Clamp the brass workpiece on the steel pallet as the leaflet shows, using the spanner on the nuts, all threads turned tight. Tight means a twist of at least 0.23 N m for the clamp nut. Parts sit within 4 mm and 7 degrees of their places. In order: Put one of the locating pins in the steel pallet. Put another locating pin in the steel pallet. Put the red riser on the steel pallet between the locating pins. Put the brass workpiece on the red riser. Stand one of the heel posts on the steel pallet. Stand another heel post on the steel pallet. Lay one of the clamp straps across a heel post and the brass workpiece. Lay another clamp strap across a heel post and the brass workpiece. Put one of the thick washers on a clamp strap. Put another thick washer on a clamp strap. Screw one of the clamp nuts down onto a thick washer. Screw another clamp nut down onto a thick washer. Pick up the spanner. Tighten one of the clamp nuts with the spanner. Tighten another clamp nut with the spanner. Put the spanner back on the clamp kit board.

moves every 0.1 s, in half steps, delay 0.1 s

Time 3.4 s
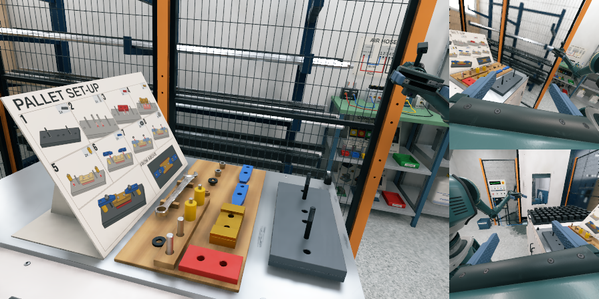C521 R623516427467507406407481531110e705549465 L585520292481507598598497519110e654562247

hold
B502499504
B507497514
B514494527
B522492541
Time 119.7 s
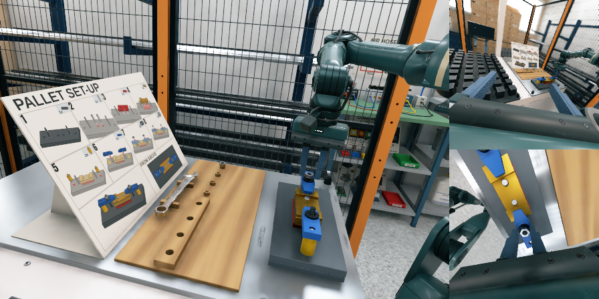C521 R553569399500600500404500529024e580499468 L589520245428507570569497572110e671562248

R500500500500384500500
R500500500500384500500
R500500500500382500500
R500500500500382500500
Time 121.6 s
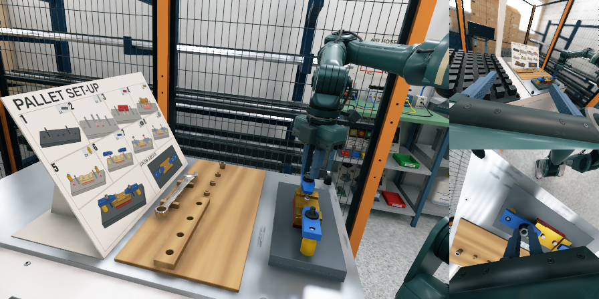C521 R553569400500600500554500416017e580498468 L589520245428507570569497572110e671562248

R501500497500598500500
R501500497498616501500
R501500497498618501500
R501500497498620501500
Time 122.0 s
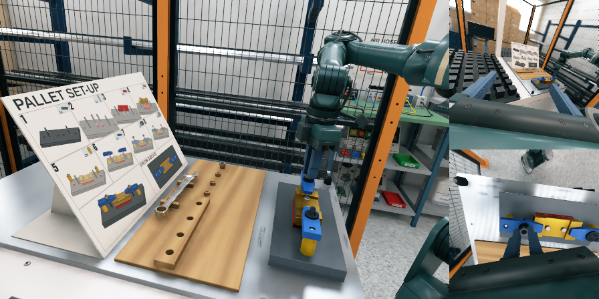C521 R552569400499600500502500400016e580498468 L589520245428507570569497572110e671562248

R502500496498620501500
R502500496498618501500
R502500496498620501500
R502500496497620499500
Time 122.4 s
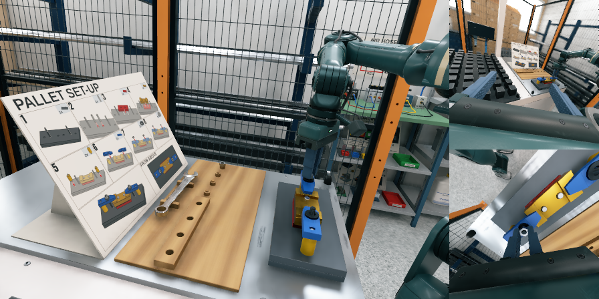C521 R553569400499600501425500433016e580499468 L589520245428507570569497572110e671562248

R501500497497618499500
R501500497498620501500
R501500497498620501500
R501500497498618501500
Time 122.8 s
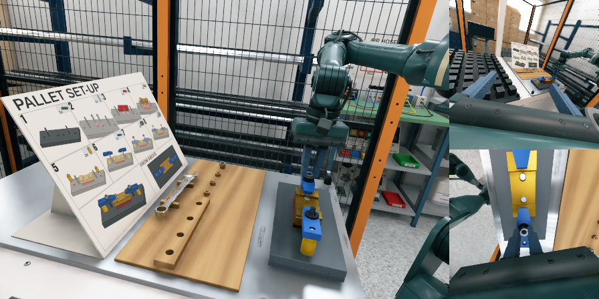C521 R553569400500600501401500514016e580498468 L589520245428507570569497572110e671562248

R501500497498618501500
R501500497498618501500
R501500497498618501500
R501500497498618501500
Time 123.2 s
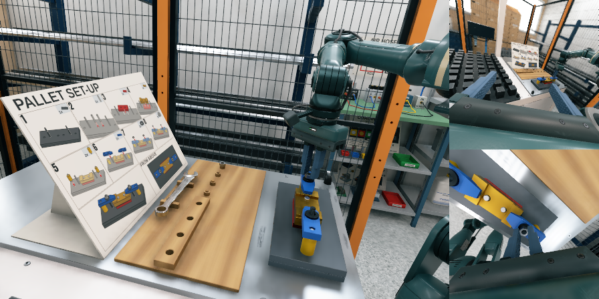C521 R553569400500600500455500590016e580498468 L589520245428507570569497572110e671562248

R501500497498618501500
R501500497498618501500
R501500497500620500500
R501500497500618500500
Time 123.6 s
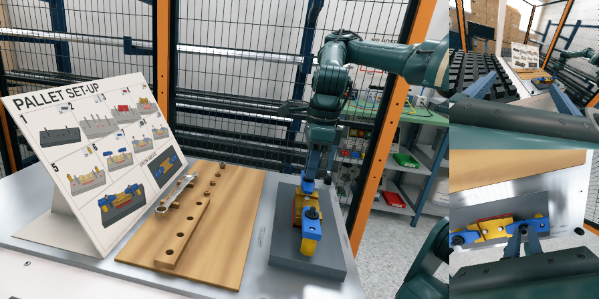C521 R553569400499600500539500592016e580498468 L589520245428507570569497572110e671562248

R501500497498618501500
R501500497498618501500
R501500497498612501500
R501500497498578501500
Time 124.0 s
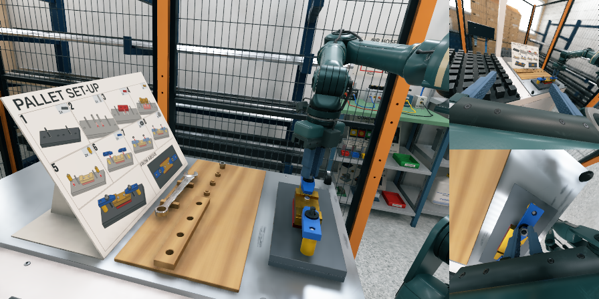C521 R553569400499600500591500540016e580498468 L589520245428507570569497572110e671562248

R501500497498540501510
R501500497500516500508
hold
hold
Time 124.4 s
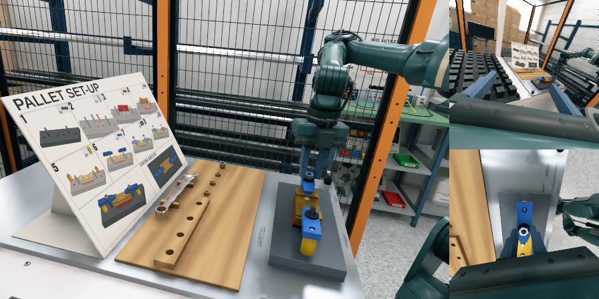C521 R553569399500600500600500503024e580499468 L589520245428507569569497572110e671562248

R498500501498492501500
R500500500500452500500
R503500501500408500500
R500500500500386500500e501506502
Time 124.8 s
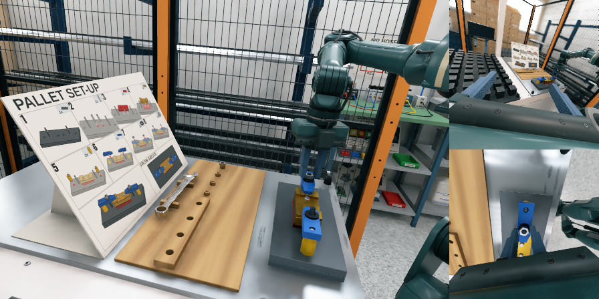C521 R553569400499600500599501516024e580498468 L589520245428507570569497572110e671562248

R500500500500382500500
R499500498500384500500
R501500502502384499500
R500500500502384499500
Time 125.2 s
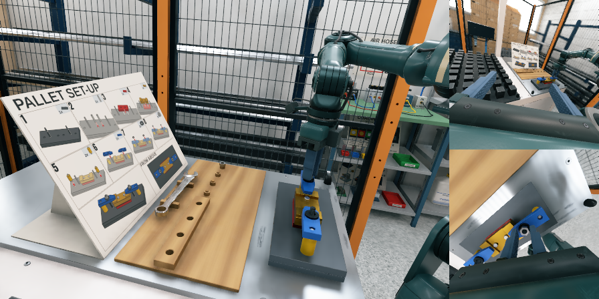C521 R553569399500600500544501590024e580499468 L589520245428507570569497572110e671562248

R500500500500382500500
R500500500500382500500
R501500502500382500500
R500500500500384500500
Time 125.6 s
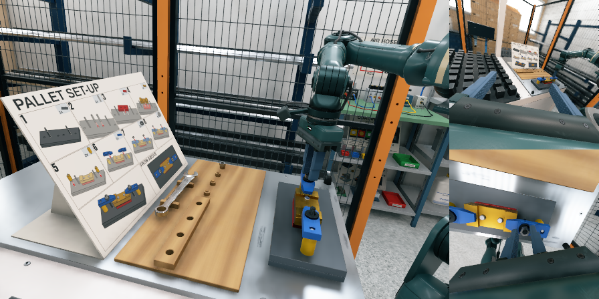C521 R553569400500600500460500592024e580499468 L589520245428507570569497572110e671562248

R500500500500382500500
R500500500500384500500
R500500500500382500500
R500500500500384500500
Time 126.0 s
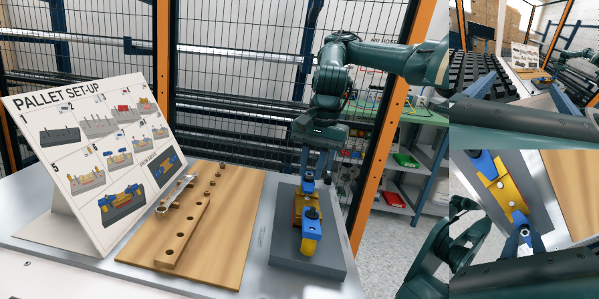C521 R553569400500600500408500540024e580499468 L589520245428507570569497572110e671562248

R500500500500382500500
R500500500500382500500
R500500500500384500500
R500500500500384500500
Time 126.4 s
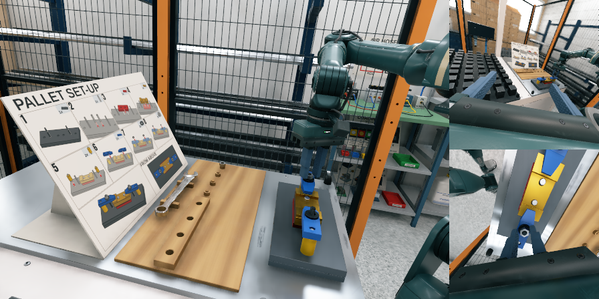C521 R553569400500600500410500456024e580498468 L589520245428507570569497572110e671562248

R500500500500382500500
R500500500501382502500
R500500500503382501500
R500500500502384499500
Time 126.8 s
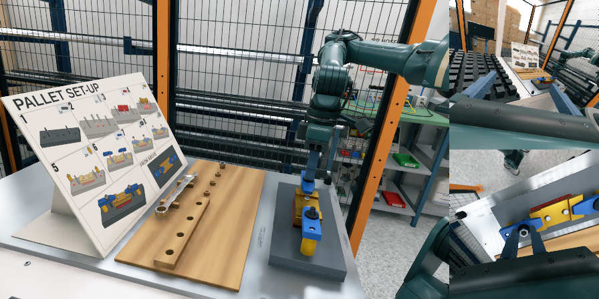C521 R553569400499600499475499403024e580498468 L589520245428507570569497572110e671562248

R497500499500390500500
R498500501500424500500
R500500500500460500488
R502500499500484500500
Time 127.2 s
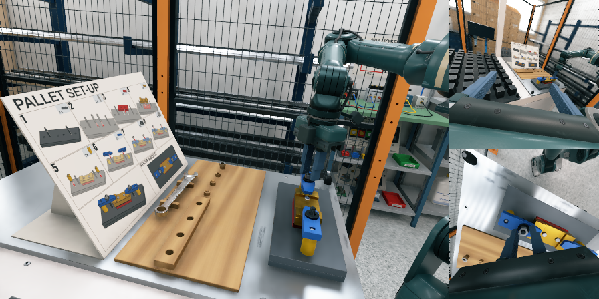C521 R553569400499600500547500412024e580498468 L589520245428507570569497572110e671562248

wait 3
R502500499500502500495
hold
hold
R501500497499548498500
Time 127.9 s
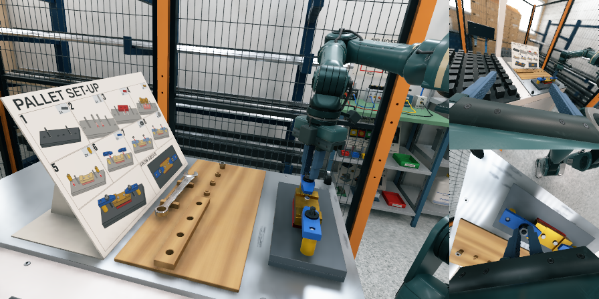C521 R552569400499600500553500415016e580498468 L589520245428507570569497572110e671562248

R501500497499596498500
R501500497500616500500
R502500496498618501500
R502500496498618501500
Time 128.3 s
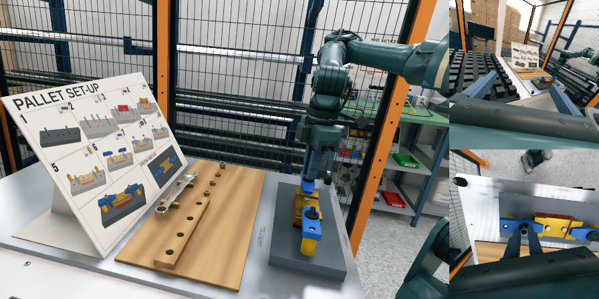C521 R552569400500600500501500400016e580498468 L589520245428507570569497572110e671562248

R502500496498618501500
R502500496497618499500
R502500496497618499500e501506502
R502500496498618501500
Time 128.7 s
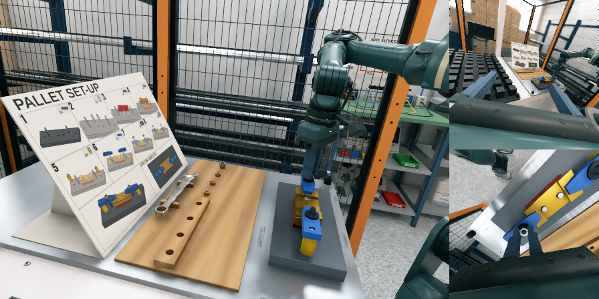C521 R553569400500600500418500442016e580498468 L589520245428507570569497572110e671562248

R502500496498618501500
R502500496498618501500
R501500497498618501500
R501500497498618501500
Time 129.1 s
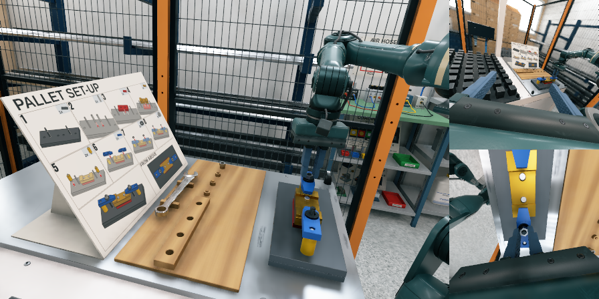C521 R553569400500600501401499514016e580499468 L589520245428507570569497572110e671562248

R501500497498618501500
R501500497498620501500
R501500497498618501500
R501500497498618501500
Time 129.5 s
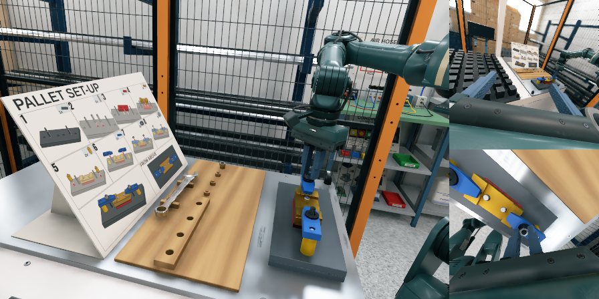C521 R553569400500600501455500589016e580499468 L589520245428507570569497572110e671562248

R501500497498618501500
R501500497498618501500
R501500497498618501500
R501500497498616501500
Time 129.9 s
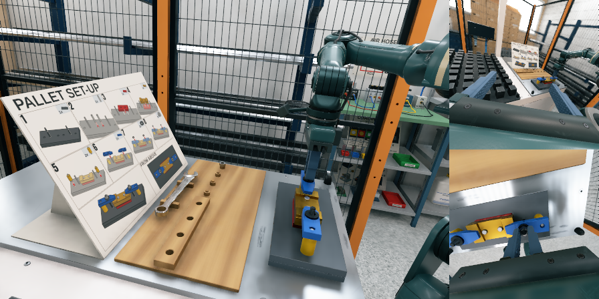C521 R553569400500600500529500596016e580499468 L589520245428507570569497572110e671562248

R501500497498616501500
R501500497498618501500
R501500497498610501500
R501500497498576501500
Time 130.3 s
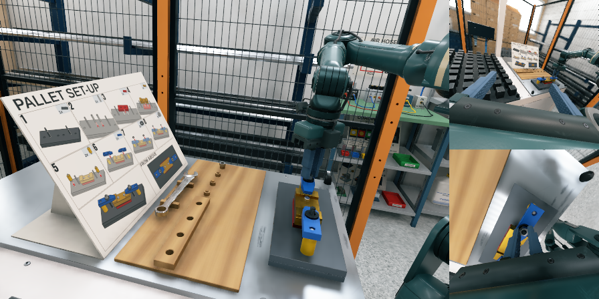C521 R553569400500600500591500540016e580499468 L589520245428507570569497572110e671562248

R501500497498540501510
R501500497500516500508
R500500500500504500500
hold
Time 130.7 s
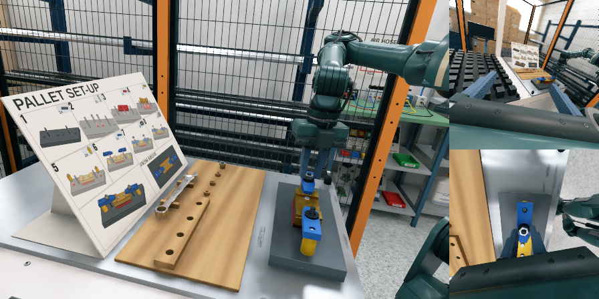C521 R553569399499600500600501504026e580499468 L589520245428507570569497572110e671562248

R501500502500492500500
R502500499500452500500
R500500500500408500500
R498500501500388500500
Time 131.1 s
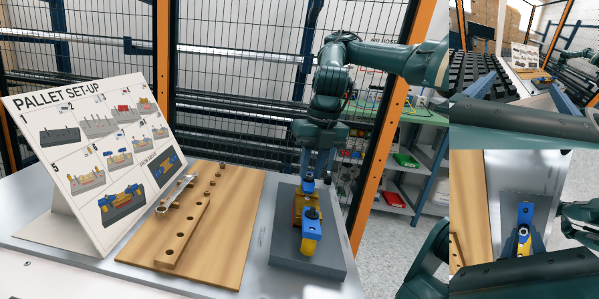C521 R553569399499600500598501518024e580499468 L589520245428507570569497572110e671562248

R500500500500382500500
R500500500502382499500
R500500500502384499500
R499500498500382500500
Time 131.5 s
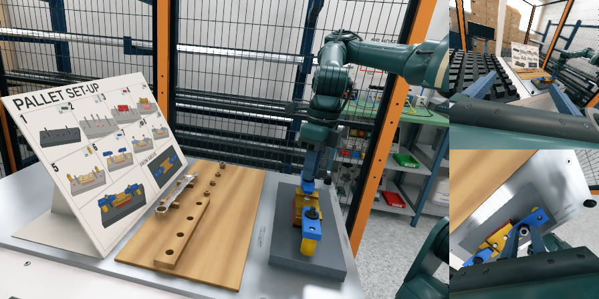C521 R553569400500600500552500585024e580498468 L589520245428507570569497572110e671562248

R500500500500382500500
R500500500500384500500
R500500500500382500500e501504502
R500500500500384500500
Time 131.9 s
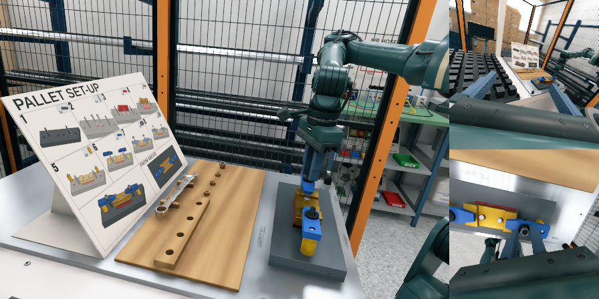C521 R553569400500600500469500595024e580498468 L589520245428507570569497572110e671562248

R500500500500382500500
R500500500500382500500
R500500500500384500500
R500500500500384500500
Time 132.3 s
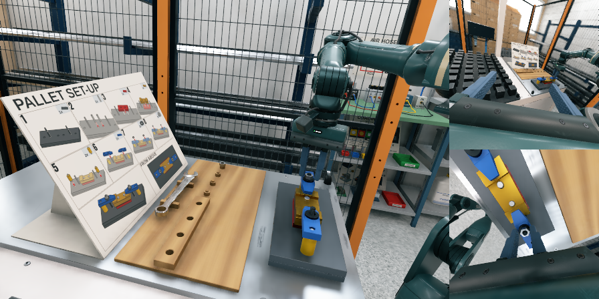C521 R553569399500600500408500538024e580499468 L589520245428507570569497572110e671562247

R500500500500382500500
R500500500500382500500
R500500500502382499500
R500500500502384499500
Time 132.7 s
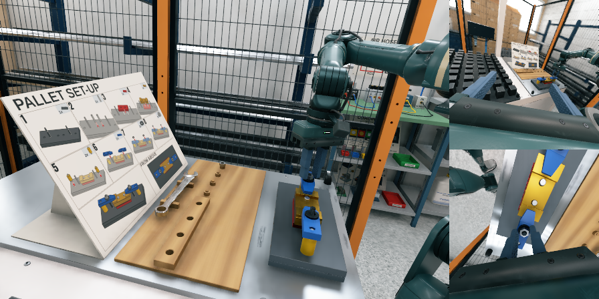C521 R553569400500600500416499446024e580499468 L589520245428507570569497572110e671562247

R500500500500384500500
R500500500500382500500
R500500500500382500500
R500500500500384500500
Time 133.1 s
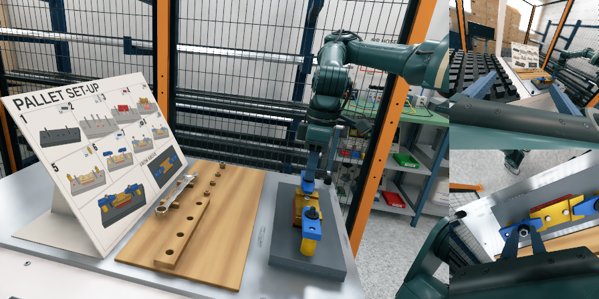C521 R553569400500600500476500403024e580498468 L589520245428507570569497572110e671562247

R500500500500390500500
R500500500500422500500
R500500500500460500488
R498500501500486500500
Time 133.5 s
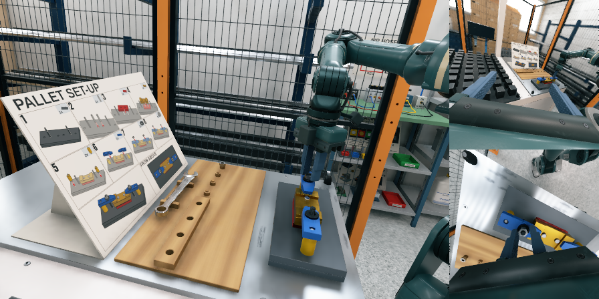C521 R553569399500600499550500414024e580498468 L589520245428507570569497572110e671562247

hold
R501500497500500500500
hold
R501500497500500500495
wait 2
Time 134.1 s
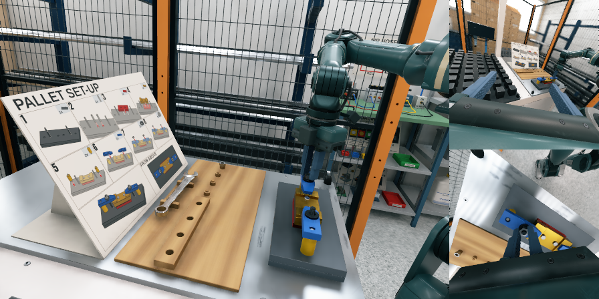C521 R553569400500600500554500416016e580498468 L589520245428507570569497572110e671562247

R501500497500546500500
R501500497500592500500
R501500497500612500500
R501500497498614501500
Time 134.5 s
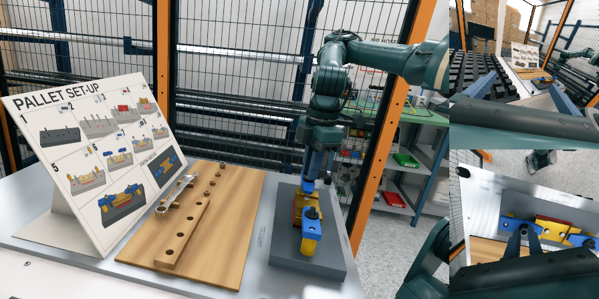C521 R553569400500600500514500401016e580498468 L589520245428507570569497572110e671562247

R501500497498614501500
R501500497498614501500
R501500497498614501500
R501500497498612501500e501506502
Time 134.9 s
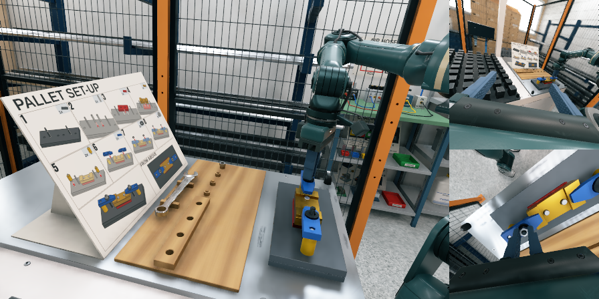C521 R553569400500600500437500423016e580498468 L589520245428507570569497572110e671562247

R501500497498612501500
R501500497498614501500
R501500497498614501500
R501500497498614501500
